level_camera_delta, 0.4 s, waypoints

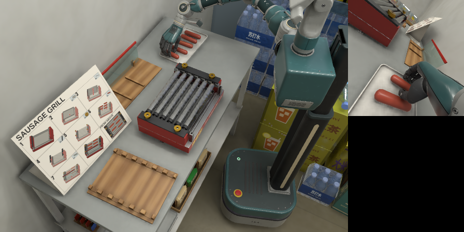R -2 1170 1317, -9 99 -11, -59 -14 -79, 33, tips 15 23 125, 21 71 126, 4 71 125, -12 72 122, -27 74 109. Base. Camera 1196, 1 79 61, 100 -1 0

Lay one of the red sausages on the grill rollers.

R500500500500500500486t500506500i500492500m500491500r500491500l500491500 B500500500
